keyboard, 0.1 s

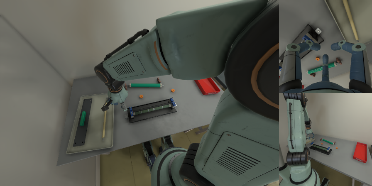R -104 473 242, -1 100 0, -54 0 84, 31, tips 0 -23 133, 21 12 133, -20 12 133. Base. Head -14 56. Camera 591, 0 83 56, 100 0 0

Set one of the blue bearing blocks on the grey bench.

> d10 r2 w2 e4
